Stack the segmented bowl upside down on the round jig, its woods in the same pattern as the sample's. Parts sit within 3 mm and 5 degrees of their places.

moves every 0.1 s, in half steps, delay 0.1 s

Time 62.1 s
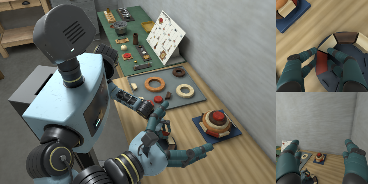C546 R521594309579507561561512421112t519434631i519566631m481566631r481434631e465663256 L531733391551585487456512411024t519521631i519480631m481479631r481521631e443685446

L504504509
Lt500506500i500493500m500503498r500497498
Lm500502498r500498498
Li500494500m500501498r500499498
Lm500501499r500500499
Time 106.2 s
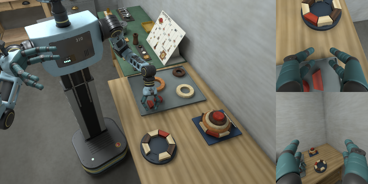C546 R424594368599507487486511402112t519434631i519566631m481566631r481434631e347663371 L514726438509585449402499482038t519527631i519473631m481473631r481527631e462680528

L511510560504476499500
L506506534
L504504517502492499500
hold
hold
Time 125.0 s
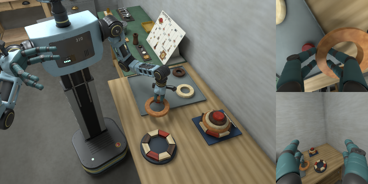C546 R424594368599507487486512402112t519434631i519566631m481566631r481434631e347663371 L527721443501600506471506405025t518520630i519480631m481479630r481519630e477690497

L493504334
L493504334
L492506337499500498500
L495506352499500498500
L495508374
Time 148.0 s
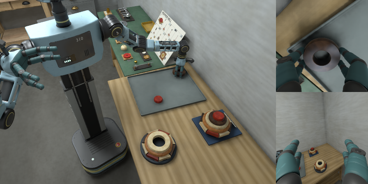C546 R425594368599507487486511402112t519434631i519566631m481566631r481434631e347663371 L572737530500600500470500404084t519550631i519449632m481449631r481550631e497672522

L497468499t499487501i500523500m500524500r500476500
Lt500486501i500524500m500526500r500475500
L498490501t500484501i500526500m500528499r500473499
Lr500472499
Li500527500
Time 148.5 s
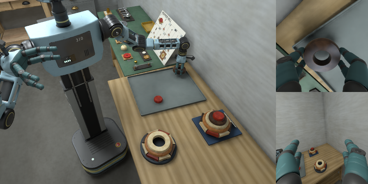C546 R424594368599507487486511402112t519434631i519566631m481566631r481434631e347663371 L572732530500600500471500404085t519550631i519449632m481449631r481550632e496671524

Lm500529499
hold
L494490494t499482500i500529499m500531498r500470498e496498508
L491476482t499481500i500530499m500532498r500468498
L484458462499500498500
L477440441t500482500m500531498r500469498
L468430413498500497500i500529499r500470498
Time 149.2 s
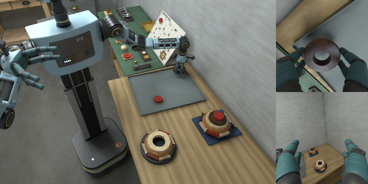C546 R425594368599507487486511402112t519434631i519566631m481566631r481434631e347663371 L572729528500600500470500404085t519550631i519449632m481449631r481550632e495672525

L459426388t499483500i500528499m500530498r500471498
L453432368498500497500m501529499
L449444356498500497500t499484501i501526500m501528499r501473499e484526472
L447460348498500497500t499485501i501525500m501527499r501474499e494510487
L446476344i501524500m501526500e507490507
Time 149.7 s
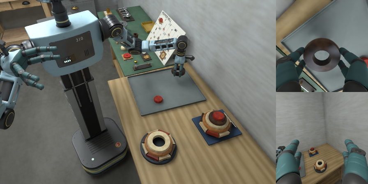C546 R424594368599507487486511402112t519434631i519566631m481566631r481434631e347663371 L564716505503600500470501404085t519550631i519449632m481449631r481550631e490677522

L442486341496500498500i501525500r501474499e523480513
L442496341t500484501i501526500m501528499r501473499e534478504
L439498341e538492477
L442500341496500498500
L442498341
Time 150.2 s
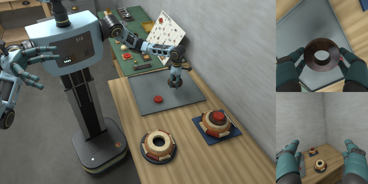C546 R424594368599507487486511402112t519434631i519566631m481566631r481434631e347663371 L553713473505600499471501404085t519550631i519449632m481449631r481550631e494675522

L444498340t499483501i501527500m501529499r501472499
L444498340496500498500
L444500340495500496500
L444500340t499482500i501529499m501531498r501470498
L444502340495502496500i501530499m501532498r501469498
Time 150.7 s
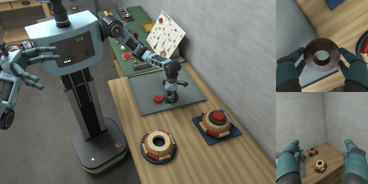C546 R424594368599507487486511402112t519434631i519566631m481566631r481434631e347663371 L542713440507600499471501404085t519550632i519449632m481449631r481550631e500679504

L444502340t500481500i501530499m501532498r501469498
L446504339497502495500t500482500i501530499m501531498r501470498
L444504340i501529499m501530498r501470498
L444506340497500495500t499483500i501528499r501471498
L447508348497500495500i501527500m501529499r501472499
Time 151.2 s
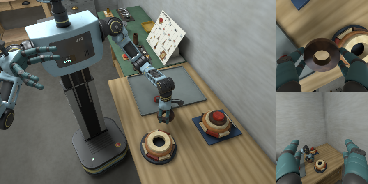C546 R424594368599507486486512402112t519434631i519566631m481566631r481434631e347663371 L532715408509600498470500405085t519550631i519449632m481449631r481550631e499680478

L452508364t499484501i501526500m501528499r501473499
L461508391497500495500t499485501i501525500m501527499r501474499
L471506421i501525500m501526500r501475500
L482504452i501525500m501527499r501474499
L492502477t499484501i501526500m501528499r501473499
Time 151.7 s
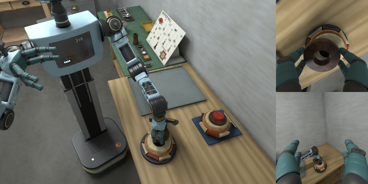C546 R424594367599507487486512402112t519434631i519566631m481566631r481434631e347663371 L522717380511599497471500404085t519550631i519449632m481449631r481550631e493673454

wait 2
Lt500483501i501527500m501529499r501472499
Li501528499m501530498r501471498
Li501528499m501530498r501471498
L499498503t499482500i501529499m501530498r501470498
Lt499481500i501530499m501531498r501469498
L502498503i501530499m501532498r501469498
Li501529499m501531498r501470498
